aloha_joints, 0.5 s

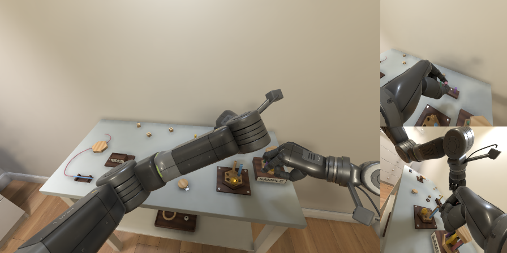R joints 34 55 -24 114 104 -45 -42, 473 -151 118, 25 52 -82, 35 74 58, 0, tips 21 44 80, 17 47 124, 6 44 74, -9 33 67, -22 38 60. L joints 72 -1 -60 90 6 -101 114, 601 -81 152, 45 -41 -80, -72 -69 -6, 0, tips 15 -34 124, 16 -54 126, 6 -44 66, -10 -41 59, -21 -41 54. Torso joints 193. Base. Head 8 31. Camera 158 10 526, 76 12 -64, 14 -99 -2
[1.252, -0.017, -1.055, 1.578, 0.104, -1.759, 1.983, 0.00, 0.015, -0.034, 0.124, 0.016, -0.054, 0.126, 0.006, -0.044, 0.066, -0.010, -0.041, 0.059, -0.021, -0.041, 0.054, 0.599, 0.968, -0.427, 1.995, 1.823, -0.792, -0.727, 0.00, 0.021, 0.044, 0.080, 0.017, 0.047, 0.124, 0.006, 0.044, 0.074, -0.009, 0.033, 0.067, -0.022, 0.038, 0.060, 0.193, 0.000, 0.000, 0.000, 0.138, 0.550]

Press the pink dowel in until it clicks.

[1.479, -0.014, -1.382, 1.794, 0.415, -2.020, 2.467, 0.00, 0.016, -0.040, 0.123, 0.017, -0.048, 0.124, 0.006, -0.044, 0.066, -0.010, -0.041, 0.060, -0.021, -0.041, 0.054, 0.601, 0.968, -0.428, 1.995, 1.822, -0.792, -0.726, 0.00, 0.021, 0.044, 0.081, 0.018, 0.047, 0.124, 0.006, 0.044, 0.075, -0.010, 0.033, 0.067, -0.022, 0.038, 0.060, 0.193, 0.000, 0.000, 0.000, 0.138, 0.549]
